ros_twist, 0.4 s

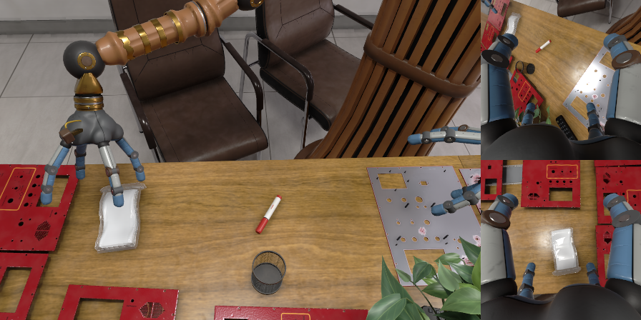R 907 -330 225, 46 40 -79, 4 -90 -43, 195, tips 0 -110 179, 109 0 179, 0 109 179, -109 0 179. L 354 232 271, 30 -62 -72, -90 -44 0, 195, tips 0 110 179, 110 0 179, 0 -110 179, -110 0 179. Camera 988 205 924, -43 -40 -81, -68 73 0

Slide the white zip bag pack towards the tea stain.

right_twist: {linear: {x: -0.001, y: 0.001, z: -0.094}, angular: {x: 0.00, y: 0.00, z: 0.00}}
right_gripper: {position: 0.195}
right_thumb: {thumb_x: 0.000, thumb_y: 0.000, thumb_z: 0.000}
right_index: {index_x: 0.000, index_y: 0.000, index_z: 0.000}
right_middle: {middle_x: 0.000, middle_y: 0.000, middle_z: 0.000}
right_ring: {ring_x: 0.000, ring_y: 0.000, ring_z: 0.000}
left_twist: {linear: {x: 0.001, y: 0.000, z: -0.092}, angular: {x: 0.00, y: 0.00, z: 0.00}}
left_gripper: {position: 0.195}
left_thumb: {thumb_x: 0.000, thumb_y: 0.000, thumb_z: 0.000}
left_index: {index_x: 0.000, index_y: 0.000, index_z: 0.000}
left_middle: {middle_x: 0.000, middle_y: 0.000, middle_z: 0.000}
left_ring: {ring_x: 0.000, ring_y: 0.000, ring_z: 0.000}
